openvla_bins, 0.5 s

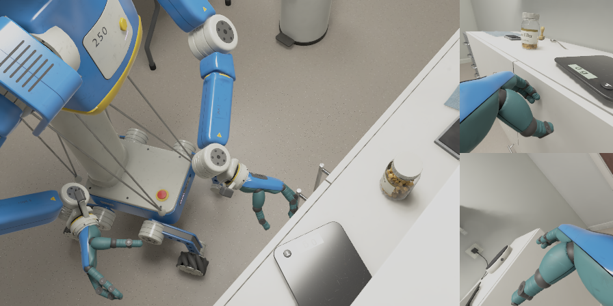R -228 255 1068, 95 28 -15, -32 86 -40, 96, tips 15 -12 123, 21 106 124, 4 106 125. L 119 159 1165, 32 90 30, -92 38 -14, 52, tips 15 -12 125, 19 -78 125, 4 -81 125. Base. Camera 1927, -6 -46 -88

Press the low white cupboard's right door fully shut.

128 128 128 128 128 128 255 128 128 128 128 128 128 128 128 128 121 122 130 128 128 128 255 128 145 127 131 103 125 128 109 128 128 128 128
